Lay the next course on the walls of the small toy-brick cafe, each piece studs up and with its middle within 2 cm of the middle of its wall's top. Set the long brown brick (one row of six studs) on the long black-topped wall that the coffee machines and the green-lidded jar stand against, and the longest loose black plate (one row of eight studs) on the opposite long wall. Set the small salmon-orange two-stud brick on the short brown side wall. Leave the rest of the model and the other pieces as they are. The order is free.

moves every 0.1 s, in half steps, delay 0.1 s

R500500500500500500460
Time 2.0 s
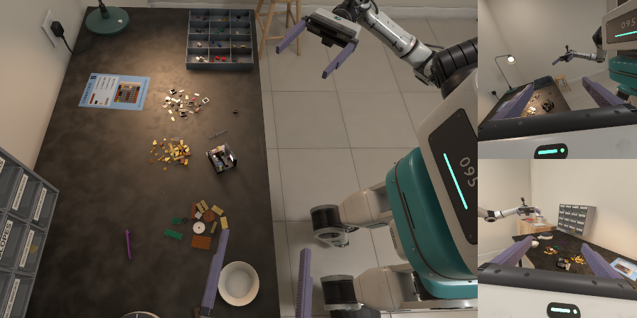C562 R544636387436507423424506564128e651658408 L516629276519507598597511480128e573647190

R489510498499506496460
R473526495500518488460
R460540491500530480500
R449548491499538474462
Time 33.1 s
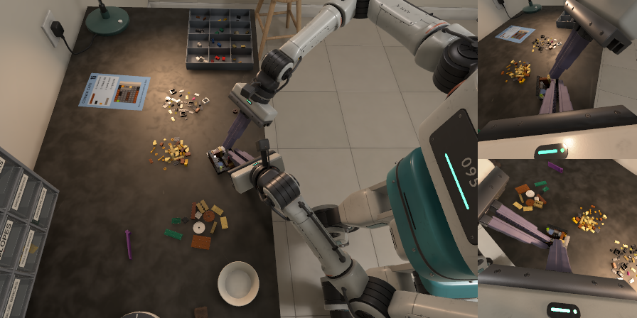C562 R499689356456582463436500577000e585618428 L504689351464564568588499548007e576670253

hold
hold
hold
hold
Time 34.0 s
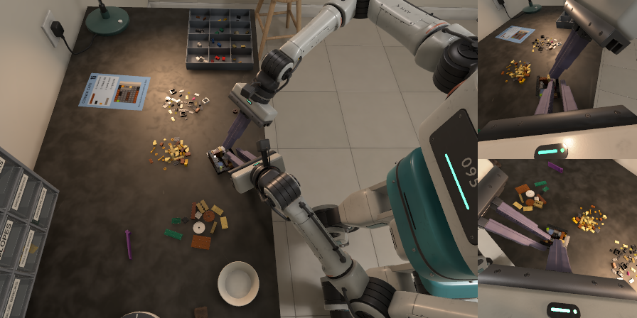C562 R499689356456582463436500577000e585618428 L504689351464564568588499548018e576670253

hold
R505526505503502495500
R503516504502500498500 L498500502
R500512502 L498488500
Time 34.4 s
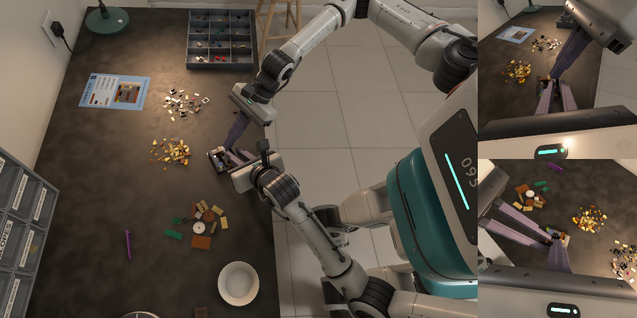C562 R499689356455582464436499577000e585618428 L504689351464564568588499548018e576670253

R498508500502500500500 L499474496
R500496500 L506464478
R500486502 L512456455498498498532e511510492
R488474514500496500500 L518454425498496498500e530522496
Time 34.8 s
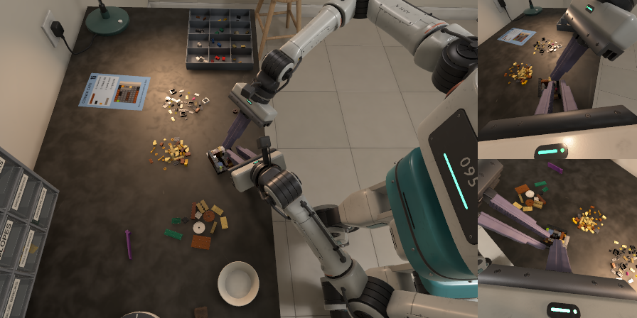C562 R499688356455582464436499577000e585618428 L504684349464564568588499548018e575670252

R479474530500492498514 L525454404498494498500e536526487
R467484551500488498500 L524460390496494499500e535524483
R457498565500484500500 L523466386495494497500e519516462
R451510574502482500500 L523472384495494497500e507510440
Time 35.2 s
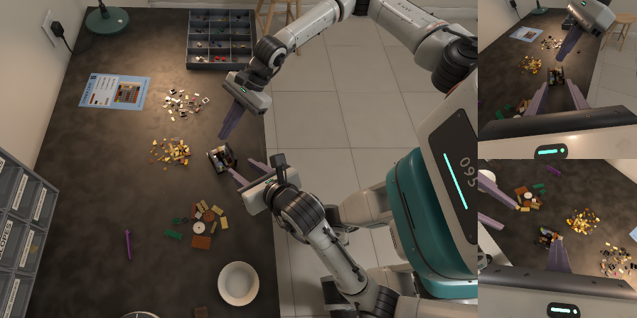C562 R495684363458582461432500573000e586616428 L509674329462566565586499551050e582675250

R451516574502482500500 L522472382495494497500e504508436
R453516574502482500500 L525474383495492497500e505506442
R453518576502482500500 L525476383495494497500e508502444
R451520574502482500500 L523478384495494497500e508500444
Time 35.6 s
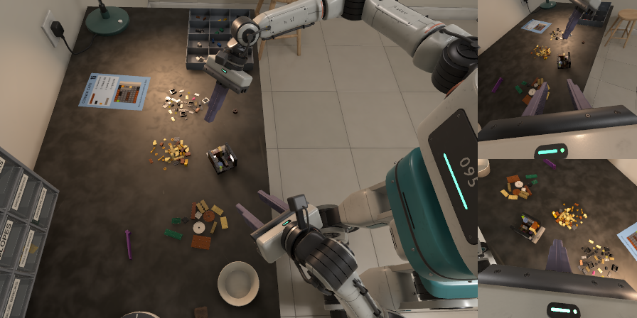C562 R484686379465583456422500563000e580619425 L514667304459568561583500556050e584677237

R453524572502484500500 L520480388495494497500e506498446
R464524558502488502500 L517484409e506496454
R475524541502492502500 L514488432498498498500
R488524523 L507494462
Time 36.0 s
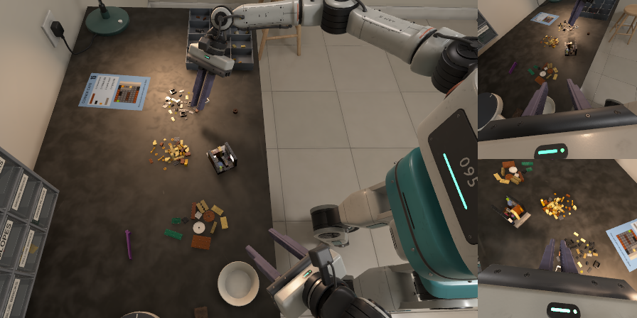C562 R475691393471582452415501553014e568623416 L519662281458570558581500559050e586677225

R496522509 L501500486
R499514504
L500500500
hold
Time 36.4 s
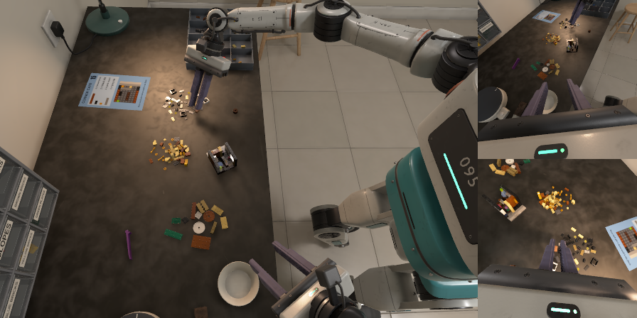C562 R473695396471583452414500551014e565625412 L520662276458571557580500559050e587677223

hold
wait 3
L502500500
hold
hold
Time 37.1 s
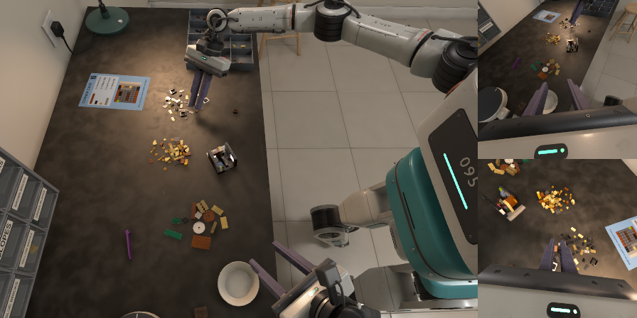C562 R473695396471583452414500551014e565625413 L520661276458571557580500559050e587677223

hold
R502512500
R502524498502500500500
R502524498
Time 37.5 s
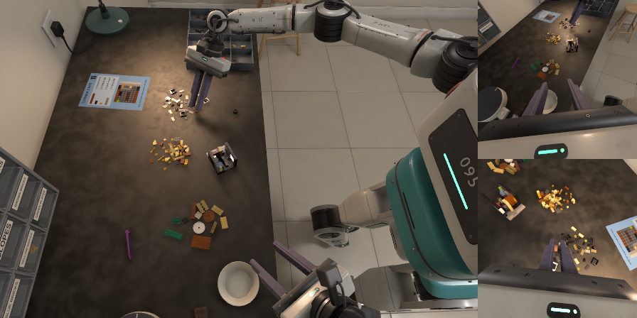C562 R473696396471583452414500551014e565625412 L520661276458571557580500559050e587677223

R500518500
R500510500
hold
hold
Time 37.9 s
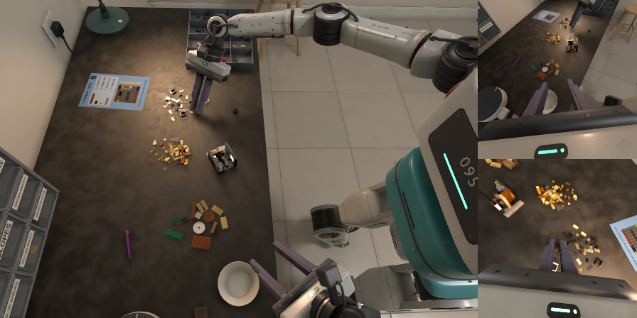C562 R473700396471583453414500551014e564627411 L520662276458571557580500559050e587677223

hold
R500500500500500500486
hold
hold
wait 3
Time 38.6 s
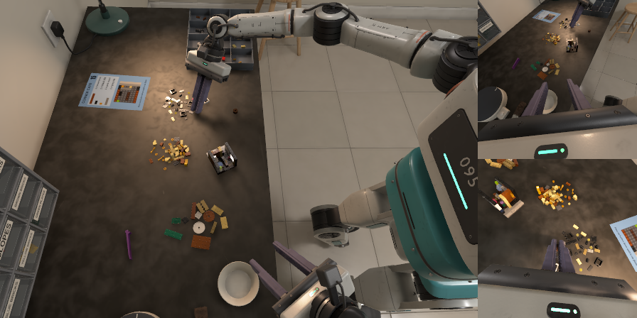C562 R473700396471583453414500551007e564627411 L520662276458571557580500559050e587677223

R500494500
R500486500
R502476491500504500500
R510470476500508500500
R518468456500514500500
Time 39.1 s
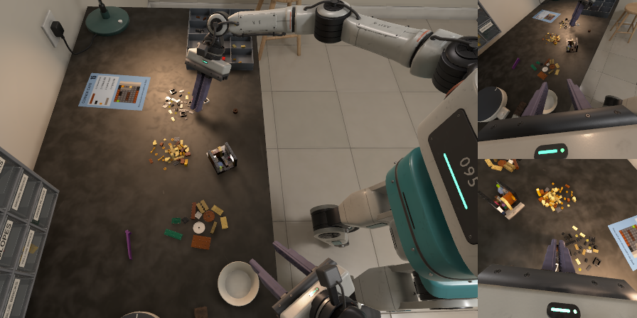C562 R474697395471583453415500552007e566625413 L520662276458571557580500559050e587677223

R525468438498522500500
R529470425498526500500
R531470419498528500500
R533472416498528498500
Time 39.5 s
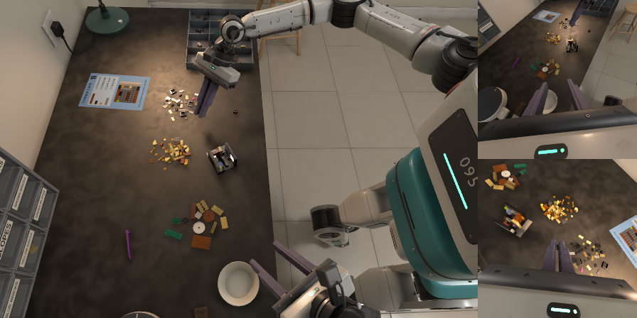C562 R479689381462583460426499567007e578619424 L520662276458571557580500559050e587677223

R533474416498528498500
R533478416498528498500
R533482414498528498500e487484494
R529492425498524498500e479494488
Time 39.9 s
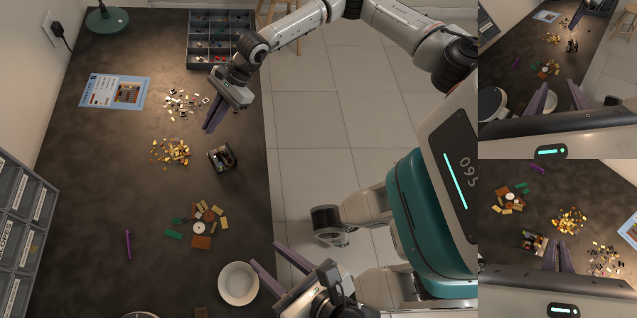C562 R485684365455583467440499580007e579617425 L520662276458571557580500559050e587677223

R521508447498518498500e481506487
R512520469498512498500
R504522487500506500500
R500516498
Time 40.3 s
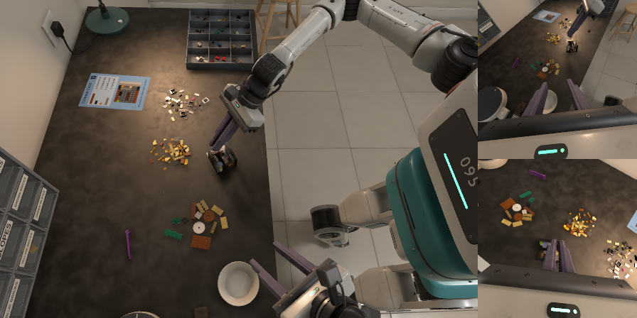C562 R490685353452583473452500588007e576617423 L520662276458571557580500559050e587677223

R500508502
hold
R500500500
hold
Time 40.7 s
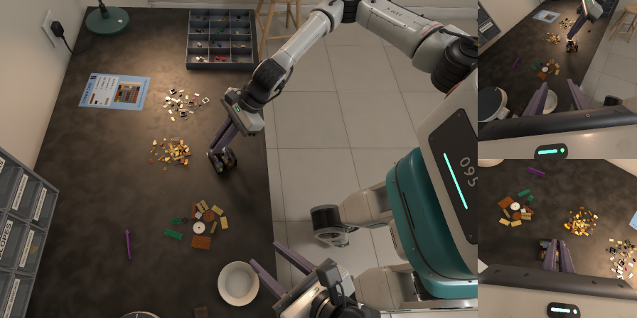C562 R490687352451583474452500588007e575618423 L520662276458571557580500559050e587677223

hold
R498502502
R499502504
R498504502
R500504500
R500502500
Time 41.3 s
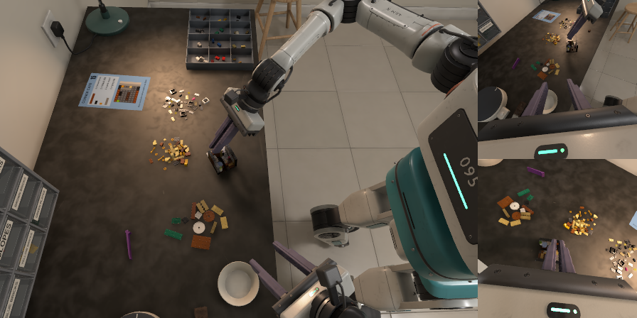C562 R490688353451583474452500588007e576618423 L520662276458571557580500559050e587677223

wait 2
R500502500
R500504502
R500506502
R498506500
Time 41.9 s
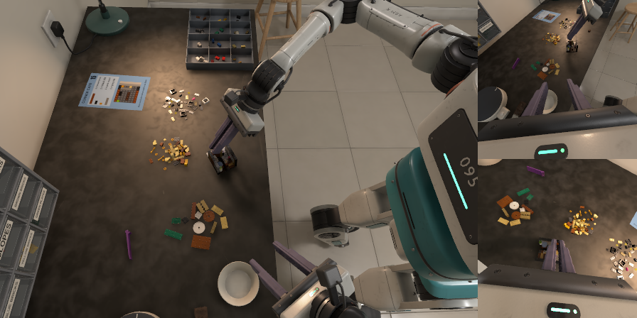C562 R490688353451583474452500588007e576618423 L520662276458571557580500559050e587677223

R500504500
R500504500
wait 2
R502500500
R502496500
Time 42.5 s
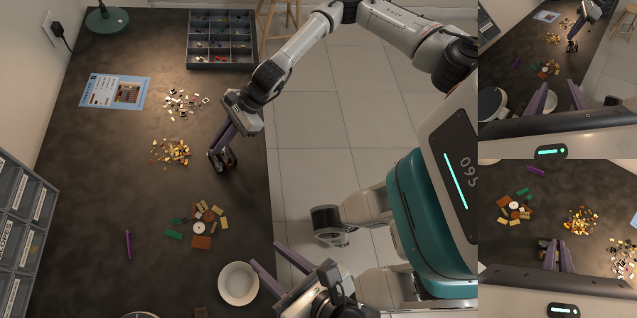C562 R490689353451583474452500588007e576618423 L520661276458571557580500559050e587677223

R500494500
hold
R500502498
R500506498
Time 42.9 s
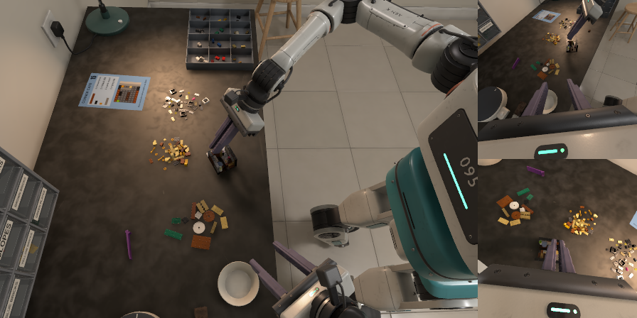C562 R490688353451583474452500588007e576618423 L520662276458571557580500559050e587677223

R500508500
R500506500
hold
hold
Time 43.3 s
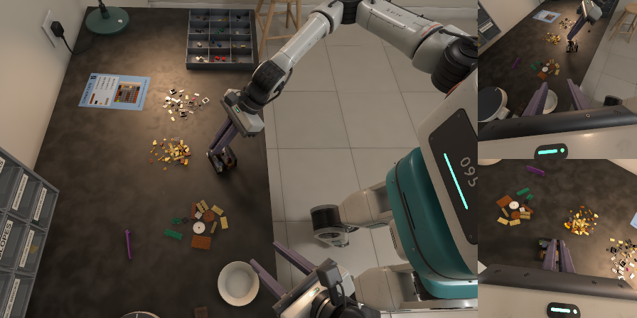C562 R490689353451583474452500588007e575618423 L520661276458571557580500559050e587677223

R502510502
R503512504
R503512504502500498500
R503516504
R503518506501502496500 L498500500
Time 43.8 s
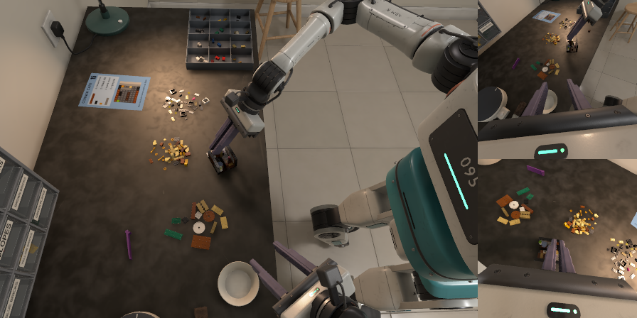C562 R490689353451583474452500588007e576619423 L520661276458571557580500559050e587677223

R505522505
hold
R505522505503500495500
hold
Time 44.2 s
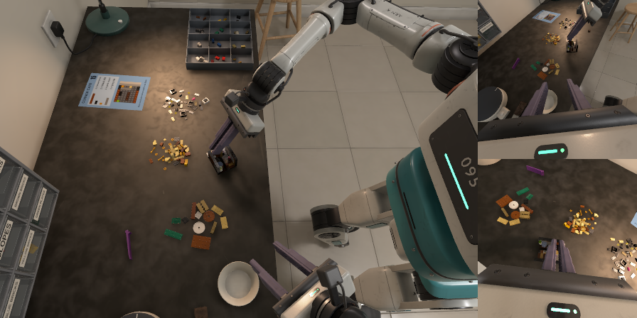C562 R490689353451583474453500588007e576619423 L520661276458571557580500559050e587677223

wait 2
R503516504502500498500
R500512502
R500510502500500498500
R500508502500500500510
hold
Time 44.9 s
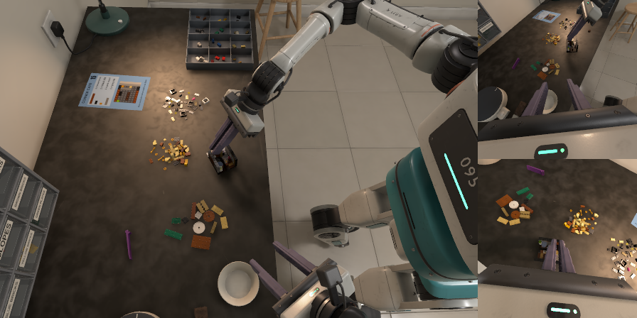C562 R490689353451583473452500588007e576619423 L520661276458571557580500559050e587677223

R500508500
hold
hold
R500498500
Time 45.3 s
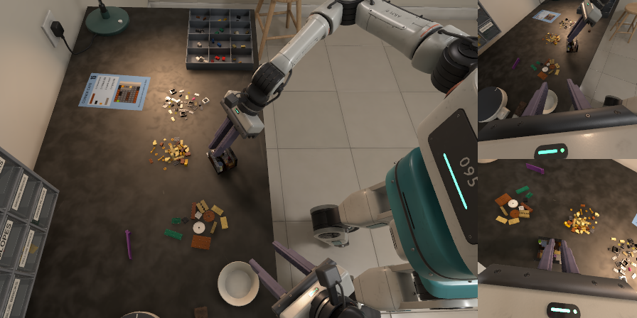C562 R490691353451583474452500588017e576619423 L520661276458571557580500559050e587677223

R500496500
R500488500
R500476498
R496466489501506496500
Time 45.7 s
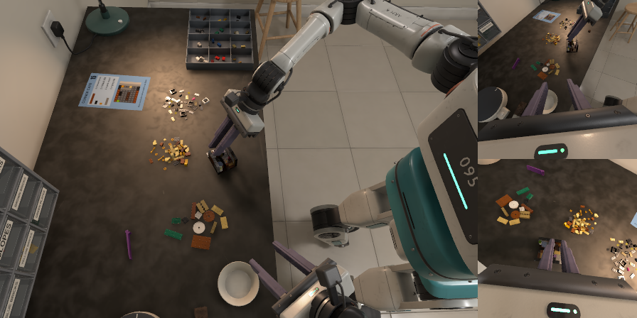C562 R490689353451583474452500588017e576619423 L520661276458571557580500559050e587677223

R491464473502512491538
R480476447503518485500e436486453
R472494428505524481500
R471506420506528480500
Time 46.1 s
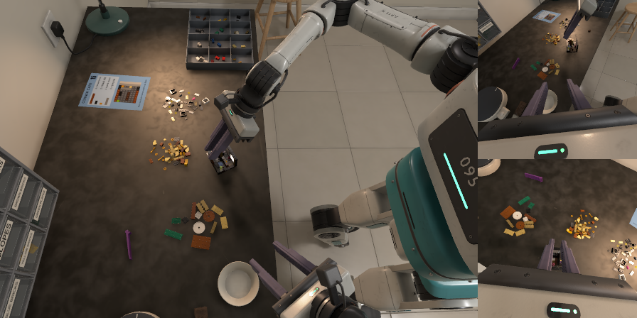C562 R487683345456587480462502592029e568616417 L520661276458571557580500559050e587677223

R473514420505528481500
R471518422505526481500
R471522424505526481500
R471526422505528483500
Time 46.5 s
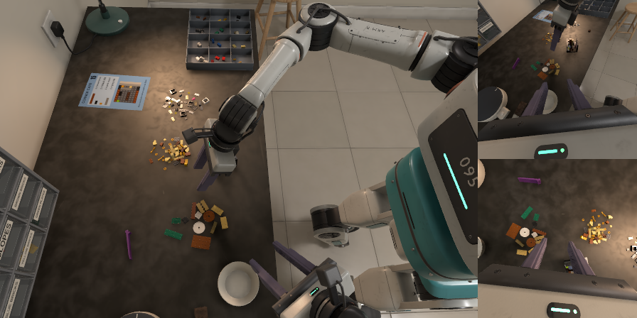C562 R481686327467594492482502598055e550617395 L520661276458571557580500559050e587677223

R473532424505526483500
R481534441504520487500
R487534464502512491500
R493528485501506496500
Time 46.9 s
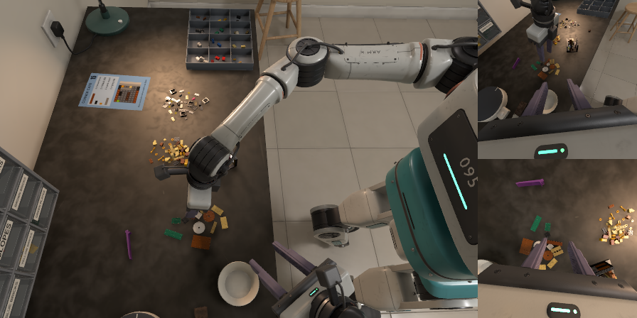C562 R476693313478598500500500600055e542619370 L520661276458571557580500559050e587677223

R497520496
R498510500
hold
hold
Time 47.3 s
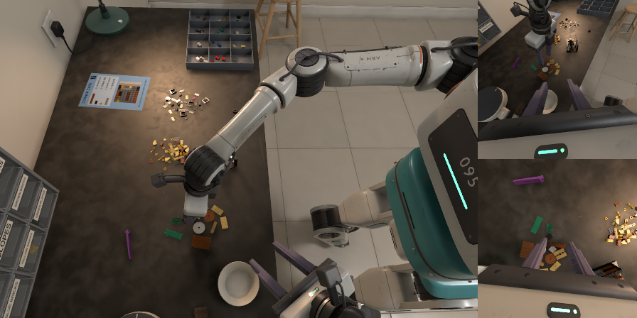C562 R475696312480598501502500600055e541621364 L520661276458571557580500559050e587677223

hold
R498512502
R497524505498502502500
R498524502
R500516502
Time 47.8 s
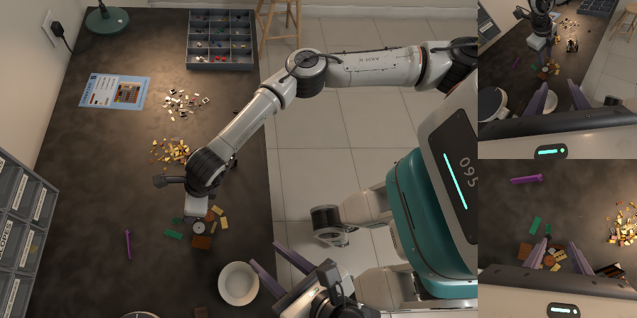C562 R475700312479598500502500600055e542622365 L520661276458571557580500559050e587677223

R500508500
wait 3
R500500500500500500460
R500500500500500500460
R500500500500500500460
hold
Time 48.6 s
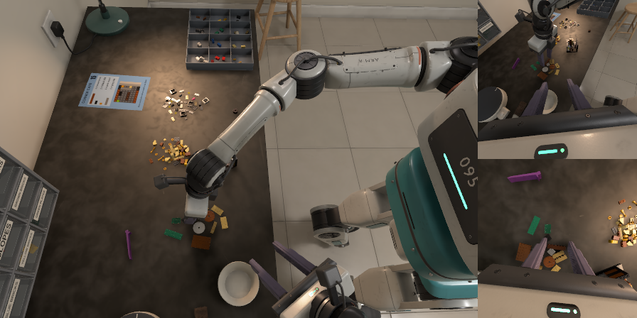C562 R475701312479598500502500600055e542624365 L520661276458571557580500559050e587677223

hold
R500500500500500500490
R500494500500500500490
R500484500500500500490
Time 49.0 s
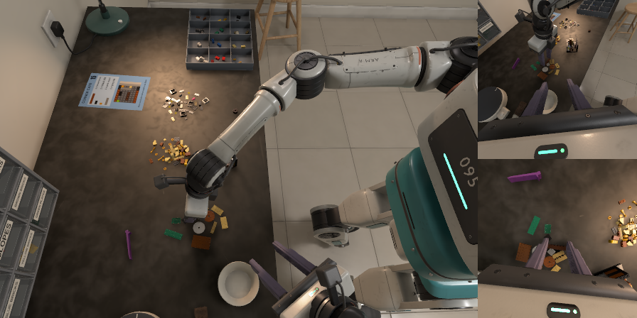C562 R475701312479598500502500600047e542624365 L520661276458571557580500559050e587677223

R502476500500494500500
R506474501500482500500
R517474503500468502500
R527478505499458506500
